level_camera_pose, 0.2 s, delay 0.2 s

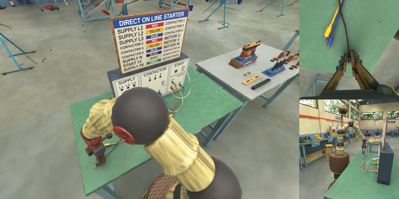R -285 780 259, -9 99 -12, 74 -1 -68, 12. Base. Head -25 46. Camera 803, 0 72 69, 100 0 0
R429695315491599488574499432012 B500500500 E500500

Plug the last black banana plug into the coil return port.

R429692315490599488573499432006
